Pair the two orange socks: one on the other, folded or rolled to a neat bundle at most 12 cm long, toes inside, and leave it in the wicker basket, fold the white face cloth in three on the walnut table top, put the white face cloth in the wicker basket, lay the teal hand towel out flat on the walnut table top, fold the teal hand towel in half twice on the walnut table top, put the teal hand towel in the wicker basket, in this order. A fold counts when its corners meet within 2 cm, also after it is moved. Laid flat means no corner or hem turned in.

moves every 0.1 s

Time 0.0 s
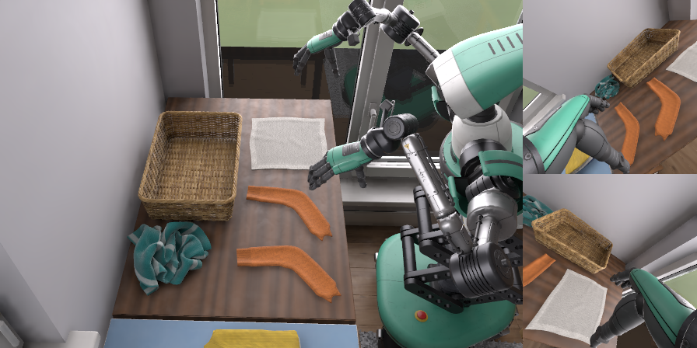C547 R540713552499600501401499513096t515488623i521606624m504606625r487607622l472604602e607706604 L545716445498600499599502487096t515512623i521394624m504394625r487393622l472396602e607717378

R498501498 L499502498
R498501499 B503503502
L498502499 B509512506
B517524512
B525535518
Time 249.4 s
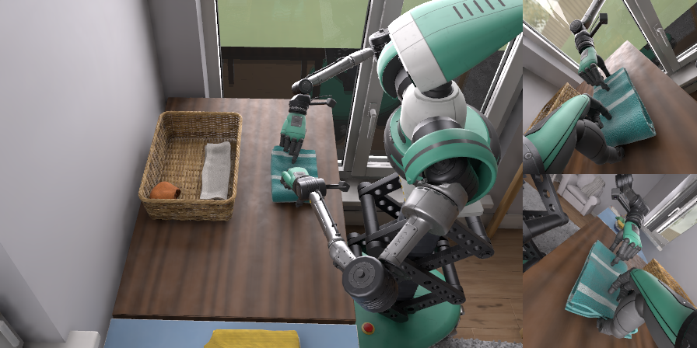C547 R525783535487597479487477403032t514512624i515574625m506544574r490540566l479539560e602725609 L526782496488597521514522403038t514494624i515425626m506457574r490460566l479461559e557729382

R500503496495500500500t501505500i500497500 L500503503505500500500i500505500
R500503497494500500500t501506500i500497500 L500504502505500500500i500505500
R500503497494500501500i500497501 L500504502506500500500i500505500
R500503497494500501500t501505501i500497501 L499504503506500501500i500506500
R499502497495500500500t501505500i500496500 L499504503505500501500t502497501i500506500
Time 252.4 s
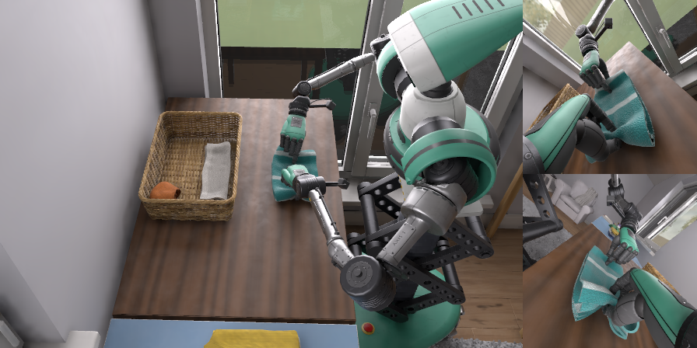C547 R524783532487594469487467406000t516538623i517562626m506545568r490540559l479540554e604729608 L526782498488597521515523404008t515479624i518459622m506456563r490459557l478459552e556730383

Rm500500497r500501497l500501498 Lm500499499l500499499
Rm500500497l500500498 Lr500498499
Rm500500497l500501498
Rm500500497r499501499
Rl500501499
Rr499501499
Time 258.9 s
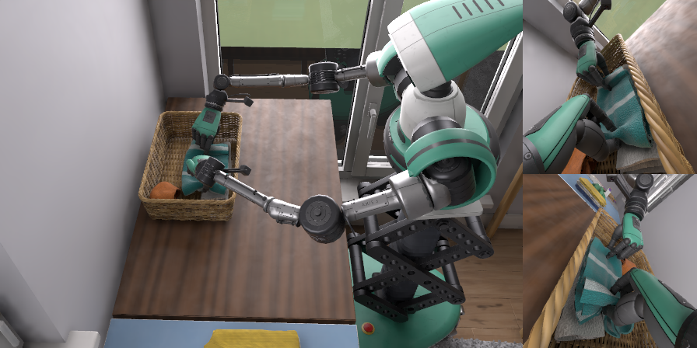C547 R454776533481597487477483404000t515538624i516561626m506545563r490543556l478542551e548734573 L456776500482597514521517404008t515479624i518458622m506455563r490457556l478458551e535725422

R500498503502501500500t502507497i502489496m500500502r500499502l500500502 L500499496498499500500t501485497i500500499m500501504r500502504l501502502
R500498504t500487500i499509499m500499507r500498506l501499503 L500498495t500499500i497476504m500502508r500503508l500501504
R501498505502500500500t500478501i498517500m500497509r500498509l501498507 L500498494498500500500t500506500i497471502m500501507r500502505l501502508
R501498505t500477500i498518499m500499505r500498507 L500498495t501509500i498474500m500500506
R500497503501500500500i499515500m500500506r500499505 L500497497499500500500i499475498m500500505r500500502
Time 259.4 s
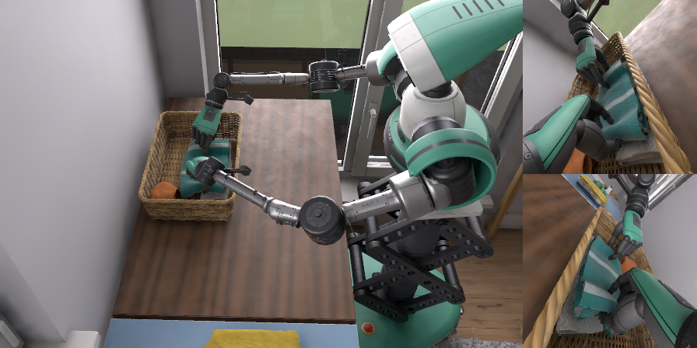C547 R454776535481598489476485404025t515519625i515575625m506542571r490541564l479540557e548733574 L456775498482598511522515403023t515481624i516431625m506456571r490459562l479461558e535724420

R500498503501500499500t500495500i500504500l500500502 L500497497499500500500t500503500i499487499l500500502
R500498503502500499500t500501500i500499500 L500498496498500500500i500497500r500500502
R500499503i500497500 L500499495t500499500i500504501r500500502
R501499503501500500500i500498500 L500499496499500500500r500500502
R501500503501500500500 L500500496499500499500
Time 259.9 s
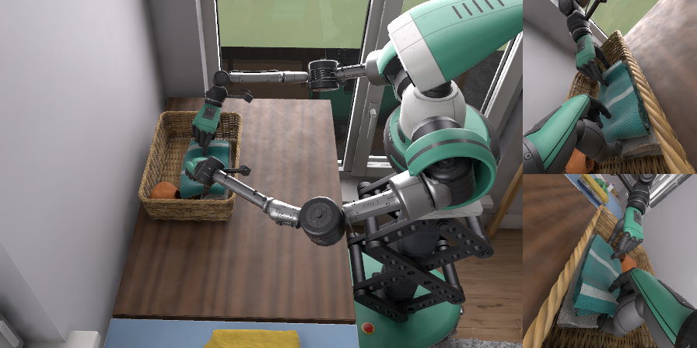C547 R454775537482598492476487404031t515515624i515579625m506543575r490540566l479540559e548732574 L455775496482598508522512403029t515483624i515422625m506457574r490460565l479461560e535723419

R500500503502500500500 L500500496498500499500
R500500504 L500499496
R500499504501500499500 L500499496499500500500
hold
hold
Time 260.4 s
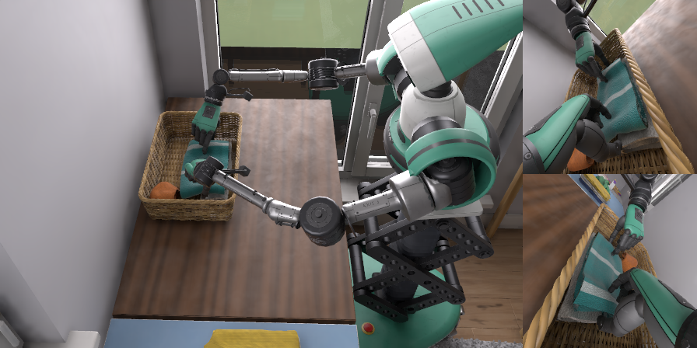C547 R454775539483598494476490403031t515515624i515579625m506543575r490540566l479540559e548731574 L455775494483598506522510403029t515483624i515423625m506457574r490460566l479461560e534723419

hold
R500495500 L501495500
R500488500 L501488500
R500479500 L500478500
R501473500 L500470500e496485494
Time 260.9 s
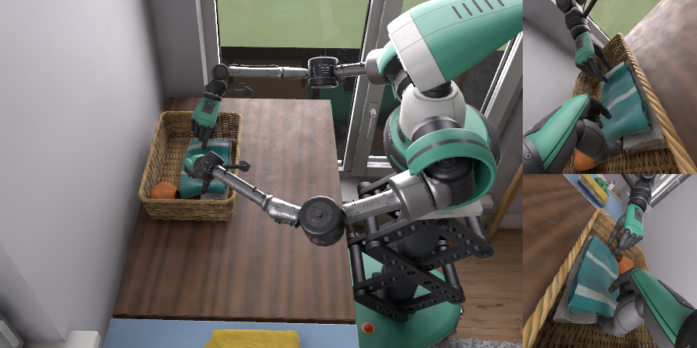C547 R454769539483598494476490403031t515515624i515579625m506543575r490540566l479540559e547730575 L455768494482598506522510403029t515483624i515423625m506457574r490460566l479461560e534721417

R502469502 L502465498500499500500e496482491
R502467505 L504463496500498499500
R503466510500499501500 L508460492501497499500
R505468514499499501500 L513460486501495498500
R506471519499499500500 L515462479501493498500
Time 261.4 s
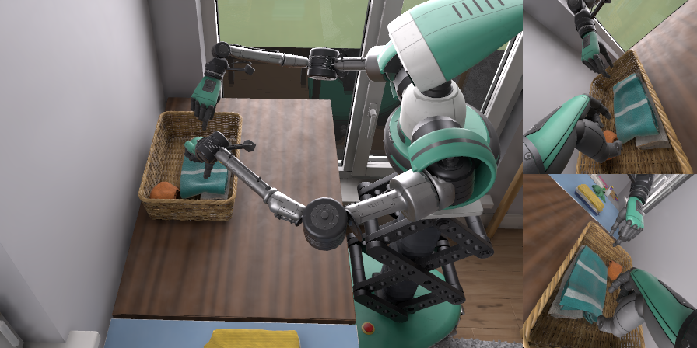C547 R456752544481598493477489403031t515515624i515578625m506543575r490540566l479540559e547725579 L460748489484598506528510405029t515483624i515423625m506457574r490460566l479461560e534713409

R506477520499498500500 L515467473501492497500
R505485521499499500500 L513476464501491497500e513489465
R504493520499499500500 L511485456501490497500e517491462
R504498521 L510490451501490497500
R503501521 L510493448501490496500
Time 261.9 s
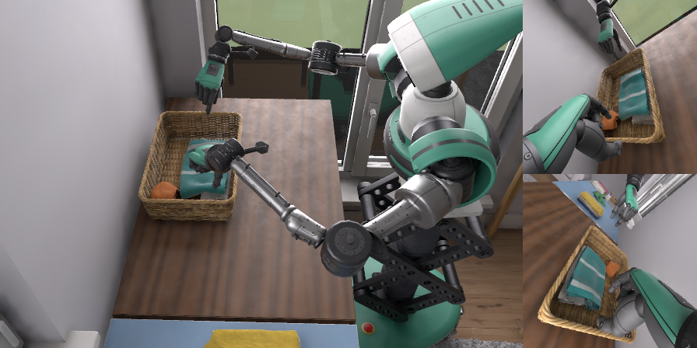C547 R458746555481598491479487403031t515515624i515578625m506543575r490540566l479540559e549722584 L467738467487599505545511411029t515483624i515423625m506457574r490460566l479461560e543708389

R503501521500499500500 L510493447501489496500
R503501521 L510493448501489497500
R503501521499499500500 L510494448501490497500
R504501520 L509493448501490497500e528492474
R503501519 L509493450501490497500
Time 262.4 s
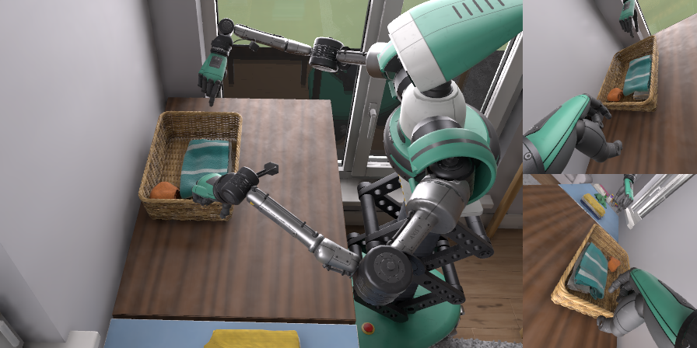C547 R459747566482598490481486403031t515515624i515578625m506543575r490540566l479540559e550720586 L472734439491599506562510422029t515483624i515423625m506457574r490460566l479461560e558706373

R503501518500499500500 L508493454501491497500
R503502514 L506496465501493497500
R501501510 L504497477500496498500
R500500505 L502499489
hold
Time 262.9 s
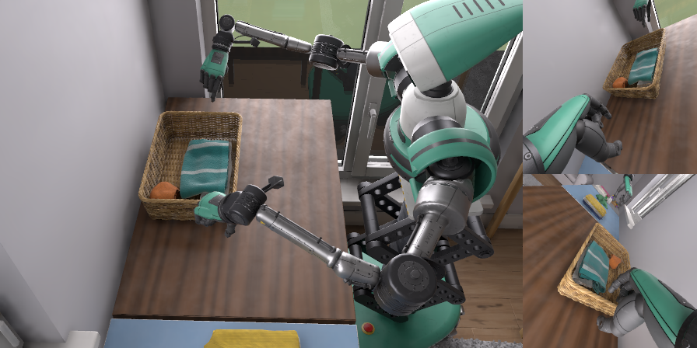C547 R460748572482598490481486403031t515515624i515578625m506543575r490540566l479540559e550718586 L475733425494600506569509428029t515483624i515423625m506457574r490460566l479461560e567704367

hold
L500499500500499500500
hold
hold
R504500491500498498500t500502500i500497500
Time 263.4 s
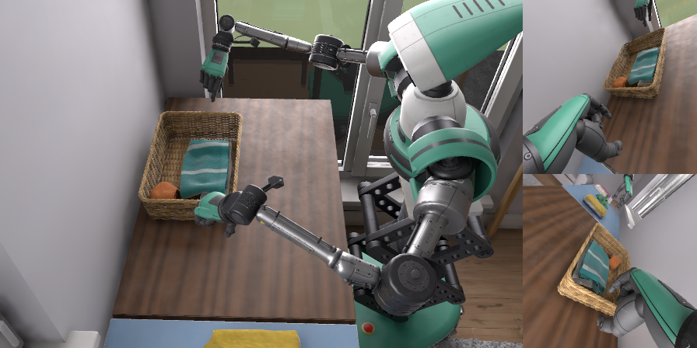C547 R460748571482598490482486403031t515515624i515578625m506543575r490540566l479540559e550718586 L475733425494600506570509429029t515483624i515423625m506457574r490460566l479461560e567704367

R507501480501497496500t500508500i500492500
R509501471501496494500t500511500i500488500
R511501466501495493500t500511500i500488500e499504497
R512502464501494493500t500510500i500495500
R512502464501494493500t500502500i500495500
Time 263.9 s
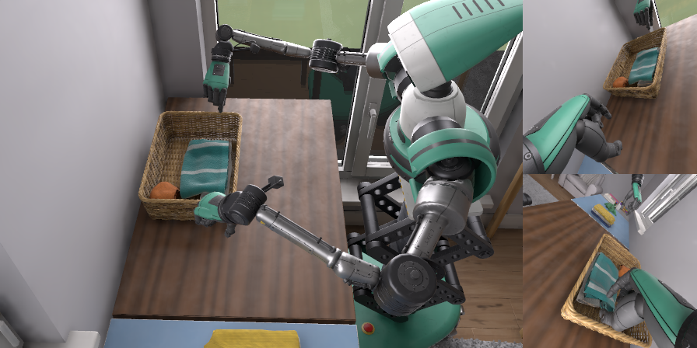C547 R467749555494599491489491401011t515529624i515566625m506543575r490540566l479540559e549721585 L475733425494600506570509429029t515483624i515423625m506457574r490460566l479461560e567704367

R512502464501494493500t500502500
R511503467501495494500i500497499
R509511474501496495500t501511497i502489497m500500498r500500498l500500499
R507519483t500503500i500499500m500501500r500501500l500499501
R506525490t500507498i501493498m500500499r500500499l500499500
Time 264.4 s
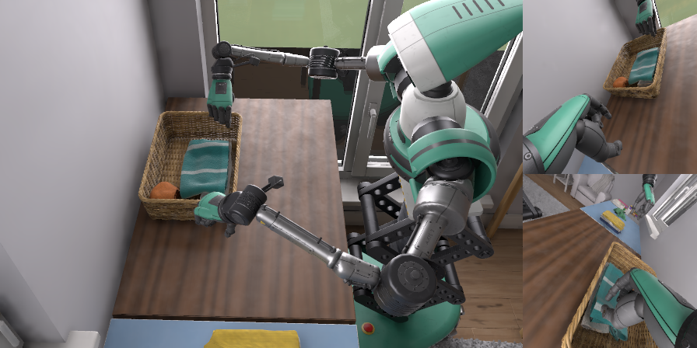C547 R472755541503600493495493400002t516534623i516559624m506544574r490540566l479539559e548725580 L475733425494600506570509429029t515483624i515423625m506457574r490460566l479461560e567704367

R505527494t499496502i499505502m500500501r500500501l500500501
R504525496t500503499i500497499m500500499r500500499
R503522497t500509497i501491497m500500497r500500497l500501498
R502519498t500498501i500503501m500500501r500500501l501500500
R501518500i499506502r500500501
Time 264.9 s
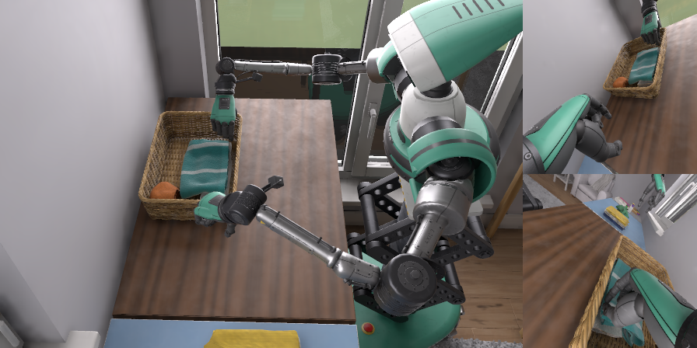C547 R474767539503600493495493400000t515537623i516556624m507543573r490540565l479539559e551730580 L475733425494600506570509429029t515483624i515423625m506457574r490460566l479461560e567704367

R500517500m500500502l500500501
R500516500
R500514500t500499500
R498511500
R495506500
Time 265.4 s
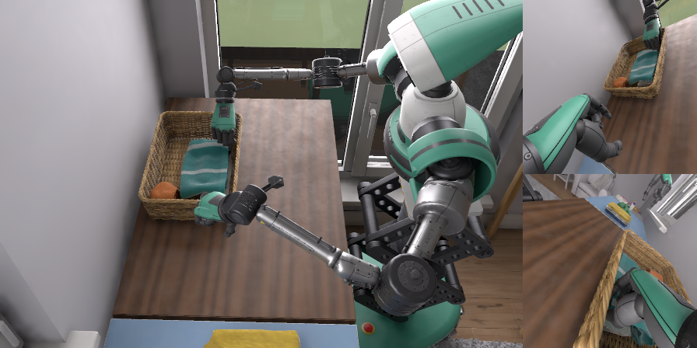C547 R473775539503600493495493400006t515532625i515561625m507544574r490540566l478539559e551733578 L475733425494600506570509429029t515483624i515423625m506457574r490460566l479461560e567704367

R493501500
R492499501
R492499500
R493500500
R494499500
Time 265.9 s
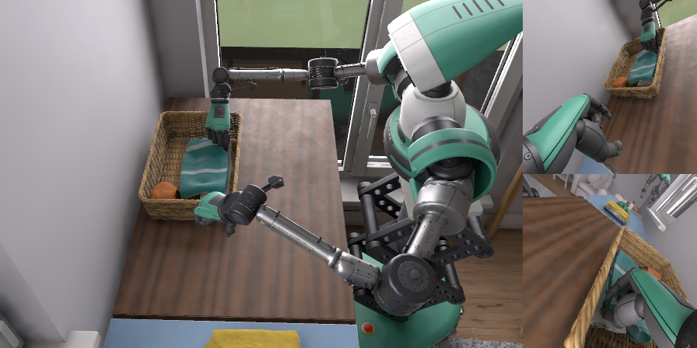C547 R469775539503600493495493400006t515531625i515561625m507544574r490540566l478539559e547731575 L475733425494600506570509429029t515483624i515423625m506457574r490460566l479461560e567704367

hold
R499500500
hold
hold
R503498500
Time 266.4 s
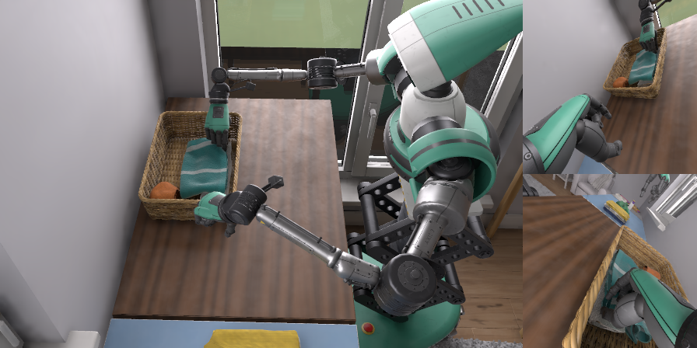C547 R468775539503600493495493400006t515531625i515561625m507544574r490540566l478539559e547730574 L475733425494600506570509429029t515483624i515423625m506457574r490460566l479461560e567704367

R506496500
R508491501
R507485500e504496510
R504479500e500492509
R499475499e497491503
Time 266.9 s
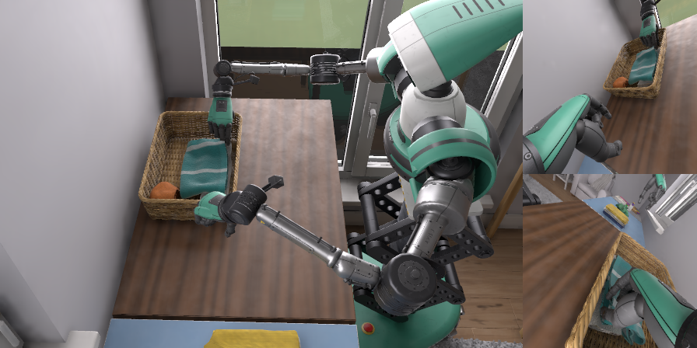C547 R471768540503600493495493400006t515531625i515561625m507544574r490540566l478539559e549729578 L475733425494600506570509429029t515483624i515423625m506457574r490460566l479461560e567704367

R493478498500502501500
R486482496500503502500
R480488496501505504500
R478490495501506505500
R481493495500506504500
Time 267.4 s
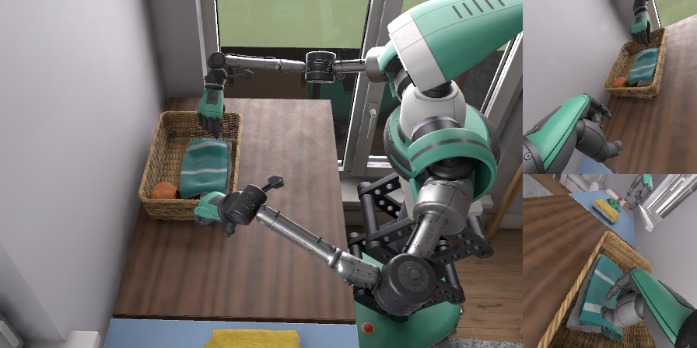C547 R462760537496600494488493401006t515531625i515561625m507544574r490540566l478539559e545725575 L475733425494600506570509429029t515483624i515423625m506457574r490460566l479461560e567704367

R486495496500504503500
R493498498
R498499500
hold
R500500500500500501500
hold
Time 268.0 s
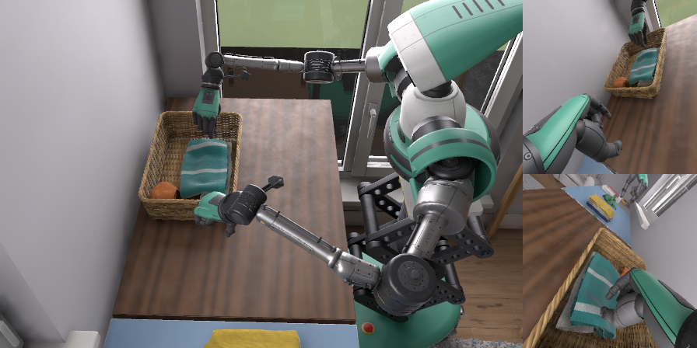C547 R459759536494600494486493401006t515531625i515561625m507544574r490540566l478539559e543724573 L475733425494600506570509429029t515483624i515423625m506457574r490460566l479461560e567704367

hold
R500505495
R499511489500501500500
R498517485
R498519485
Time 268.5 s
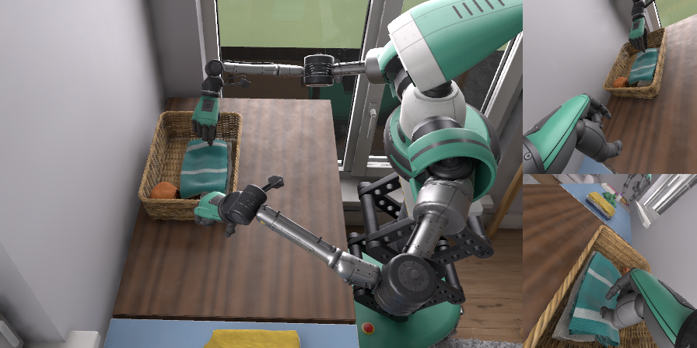C547 R458765532494600494485493401006t515531625i515561625m507544574r490540566l478539559e543726572 L475733425494600506570509429029t515483624i515423625m506457574r490460566l479461560e567704367

R498519491
R499517498
R500514502
R501511503
R501509504
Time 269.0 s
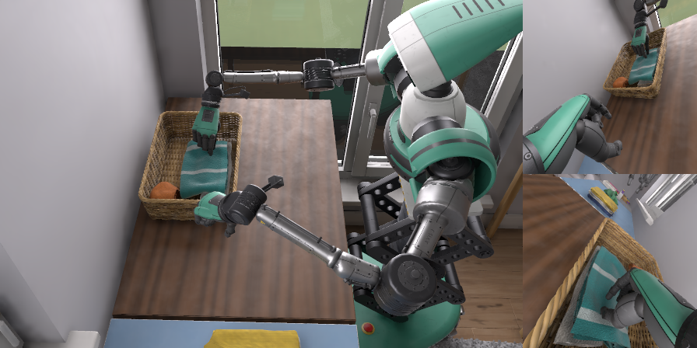C547 R458773531494600494485493401006t515532625i515562625m507544574r490540566l478539559e543729569 L475733425494600506570509429029t515483624i515423625m506457574r490460566l479461560e567704367

R500508504
R500506504
R500505503
hold
Rt500498500
Rt499497500
hold
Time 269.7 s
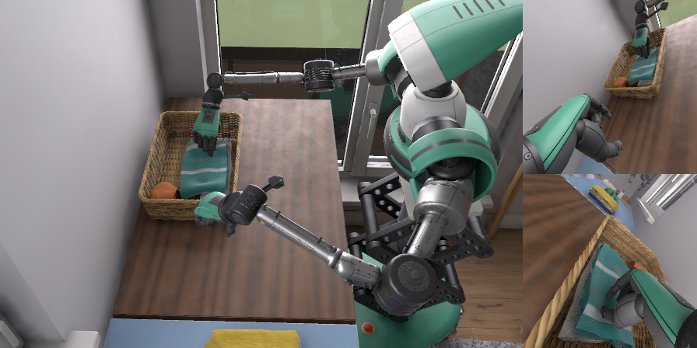C547 R458775532494600494485493401005t515532624i515562626m507544574r490540566l478539559e544729569 L475733425494600506570509429029t515483624i515423625m506457574r490460566l479461560e567704367

hold
R500498501
R500492501t500497501
R500484501
R501477502t500497501
R502472507
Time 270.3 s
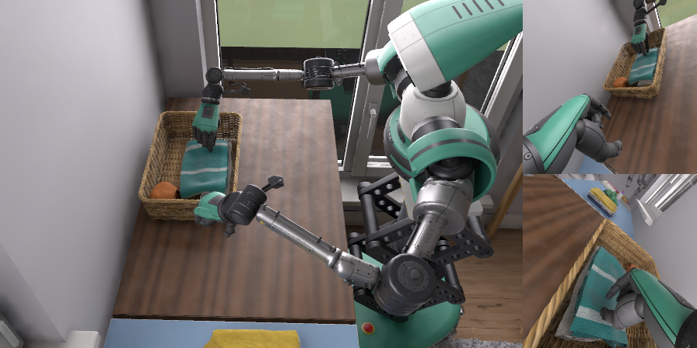C547 R458769533494600494485493401008t515530625i515562626m507544574r490540566l478539559e544728570 L475733425494600506570509429029t515483624i515423625m506457574r490460566l479461560e567704367

R502469513500501501500t500501500
R502466519499502503500
R503465525499502503500t500502500e507489520
R503470531499502503500
R503477536498501503500
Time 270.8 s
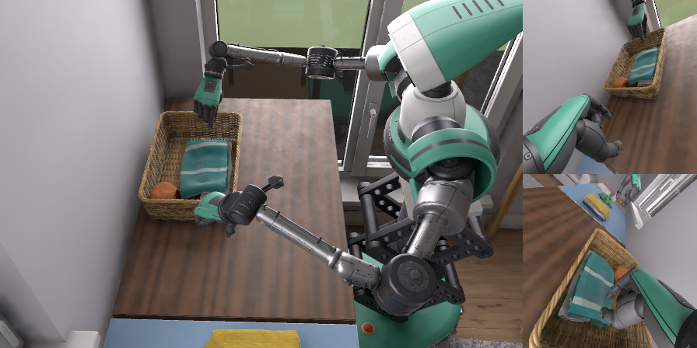C547 R459752544489599493482491402007t515531625i515562626m507544574r490540566l478539559e546723579 L475733425494600506570509429029t515483624i515423625m506457574r490460566l479461560e567704367

R503486540498501503500
R503494543499501503500
R503499543499500503500
R503500541499500502500
R502500532499500502500
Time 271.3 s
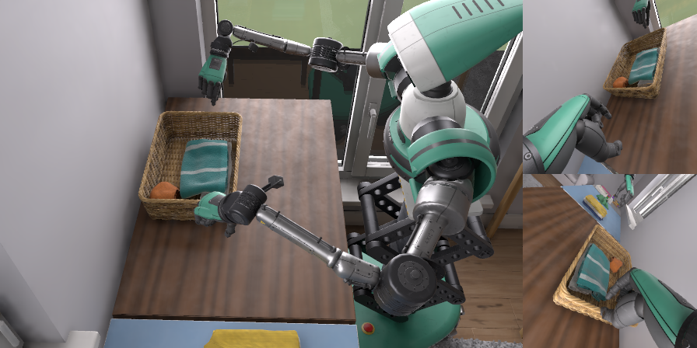C547 R460748567483598490482487403006t515531625i515562626m507544574r490540566l478539559e549719585 L475733425494600506570509429029t515483624i515423625m506457574r490460566l479461560e567704367

R501500520
R500499509
hold
hold
R504500500500503499500t500498500i499503500
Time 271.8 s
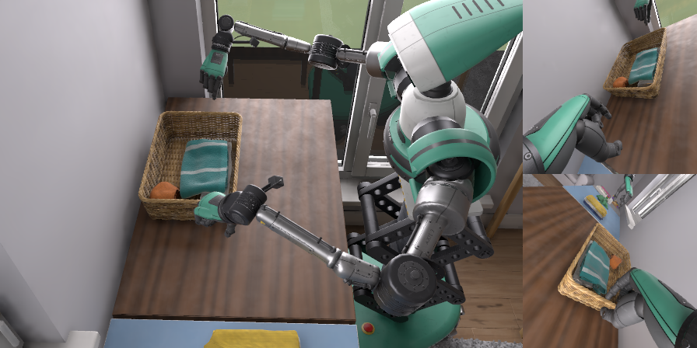C547 R460748572482598490482486403006t515531625i515562626m507544574r490540566l478539559e549718586 L475733425494600506570509429029t515483624i515423625m506457574r490460566l479461560e567704367

R509500499500506498500t500493500i499508500
R517499499500510497500t500488500i500512500
R522499498500513496500i500510500e532511524
R525499497500514496500
R524499497500514496500
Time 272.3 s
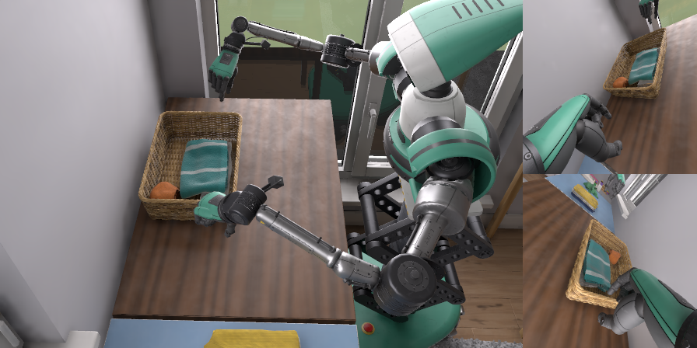C547 R469748571486599493463488408024t515520625i515574626m507544574r490540566l478539559e562723596 L475733425494600506570509429029t515483624i515423625m506457574r490460566l479461560e567704367

R519499498500511497500
R512500498500507498500
R506500499
R502500500500501499500
hold
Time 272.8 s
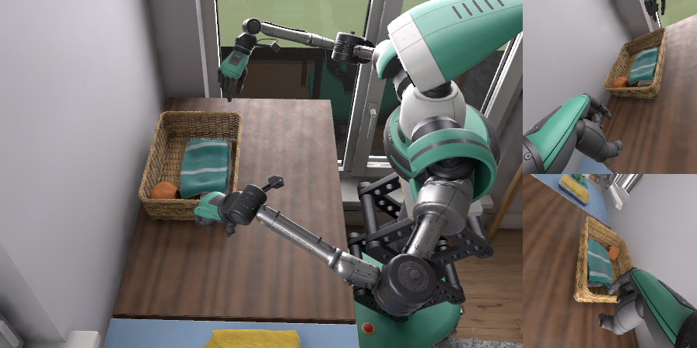C547 R475748571489599495452490413025t515519625i515574626m507544574r490540566l478539559e570724601 L475733425494600506570509429029t515483624i515423625m506457574r490460566l479461560e567704367

hold
R503495498499502499500
R506489496499504499500
R510481494499507498500
R514474492499509497500
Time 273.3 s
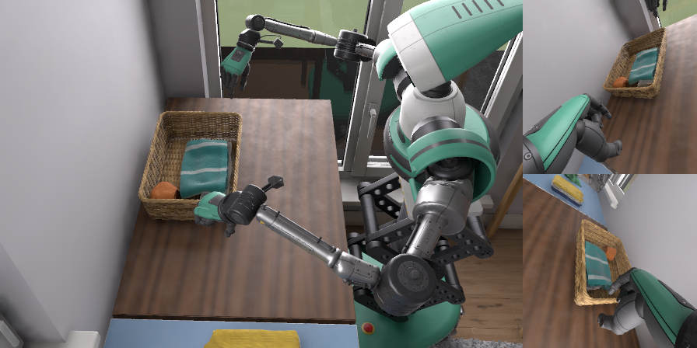C547 R478742569491599494445490417025t515519625i515574626m507544574r490540566l478539559e571722602 L475733425494600506570509429029t515483624i515423625m506457574r490460566l479461560e567704367

R516470492498511497500
R515472492498511497500
R512479493499508498500
R508485495499505498500
R504493498499503499500
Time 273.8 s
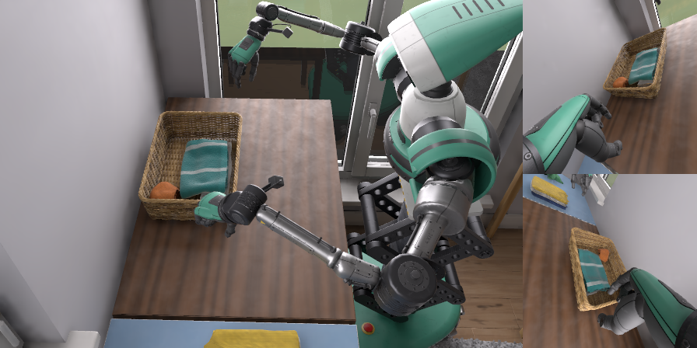C547 R485730565494600493433491426025t515519625i515574626m507544574r490540566l478539559e576717606 L475733425494600506570509429029t515483624i515423625m506457574r490460566l479461560e567704367

hold
R500500500
hold
hold
hold
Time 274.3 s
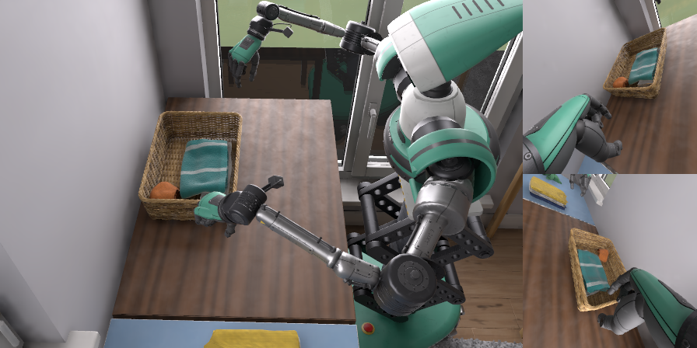C547 R485730565494600493432491427025t515519625i515574626m507544574r490540566l478539559e577717607 L475733425494600506570509429029t515483624i515423625m506457574r490460566l479461560e567704367

hold
hold
hold
hold
hold
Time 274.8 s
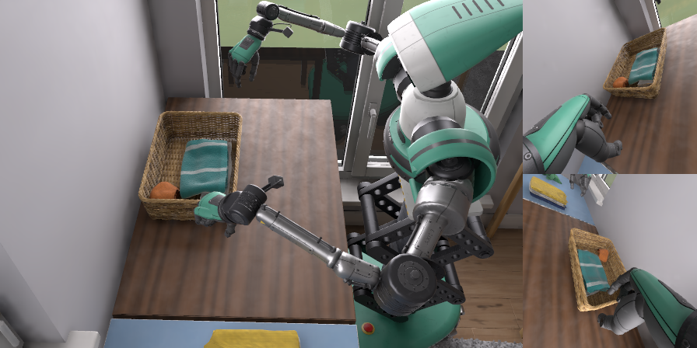C547 R485730565494600493433491427025t515519625i515574626m507544574r490540566l478539559e577717607 L475733425494600506570509429029t515483624i515423625m506457574r490460566l479461560e567704367

done
